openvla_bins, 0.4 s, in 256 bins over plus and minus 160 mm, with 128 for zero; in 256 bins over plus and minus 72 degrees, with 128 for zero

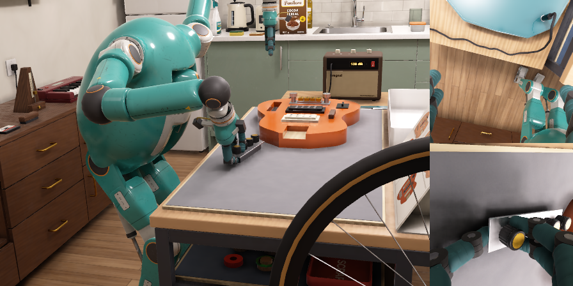R 53 28 1389, 23 59 77, 23 -80 55, 17, tips 0 -17 144, 12 17 146, -12 18 145. L 216 -365 2137, 5 96 29, -8 29 -95, 126, tips 0 75 145, 12 -74 147, -12 -74 147. Base. Camera 1324, -4 -96 -29

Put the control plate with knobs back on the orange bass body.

128 126 128 128 128 128 40 128 117 131 128 137 131 128 140 132 128 128 128 128 128 128 255 128 128 128 128 128 128 128 128 128 128 128 128
